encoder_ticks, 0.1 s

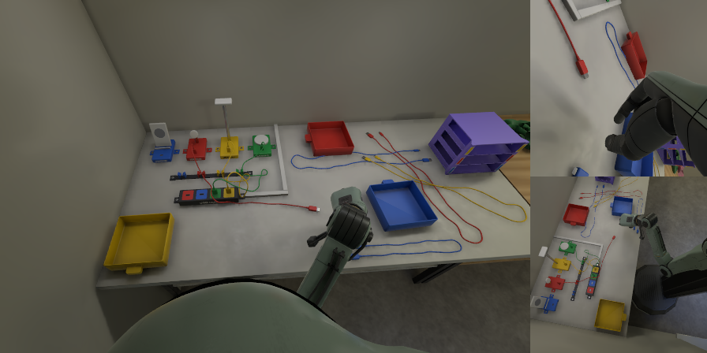R joints 52 1 133 4 -87 -46, 376 -376 61, -10 -49 -87, 97 -24 3, 11, tips 19 35 149, 21 77 150, 8 52 90, -13 49 80. Torso joints 547. Base. Head -17 51. Camera 102 -22 720, 60 -18 -78, -29 -96 0
2642,2061,3564,2095,1058,1523,11,19,35,149,21,77,150,8,52,90,-13,49,80,547,0,0,2048,1854,2634

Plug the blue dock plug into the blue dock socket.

2645,2060,3567,2099,1057,1521,11,19,35,149,21,77,150,7,52,90,-13,49,80,547,-6,0,2048,1855,2633
